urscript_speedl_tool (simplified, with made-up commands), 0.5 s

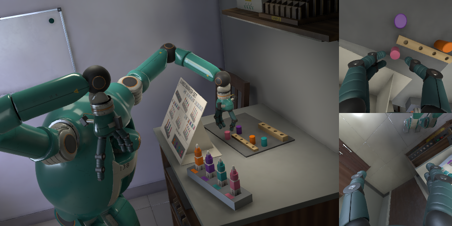R -222 486 920, 0 100 0, 38 0 93, 126, tips 0 -75 146, 12 74 147, -12 74 147. L 162 758 1628, -1 100 1, 64 1 -77, 40, tips 0 29 146, 12 -28 147, -12 -28 147. Base. Camera 832, -5 37 93, 99 14 0

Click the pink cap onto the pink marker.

right: speedl(in_tool([0.000, 0.000, 0.000, 0.00, 0.00, 0.00]), a=5)
right: rq_move(0)
right: set_thumb([0.000, 0.000, 0.000])
right: set_index([0.000, 0.000, 0.000])
right: set_middle([0.000, 0.000, 0.000])
left: speedl(in_tool([0.001, 0.000, 0.021, 0.00, 0.00, 0.00]), a=5)
left: rq_move(183)
left: set_thumb([0.000, -0.008, -0.002])
left: set_index([0.000, 0.008, -0.002])
left: set_middle([0.000, 0.005, -0.002])
set_base([0.000, 0.000, 0.000])
